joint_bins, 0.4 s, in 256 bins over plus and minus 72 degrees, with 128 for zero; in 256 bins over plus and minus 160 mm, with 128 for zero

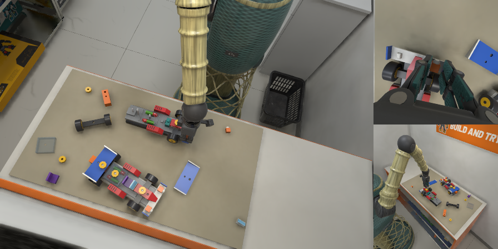R joints 149 0 16 121 -16 -30 118, 610 -90 94, 0 1 -100, 100 -1 0, 27. Torso joints 604. Base. Camera 1020 -96 1083, -42 -1 -91, -26 96 11

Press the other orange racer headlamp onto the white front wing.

131 132 135 128 119 121 113 62 128 128 128 128
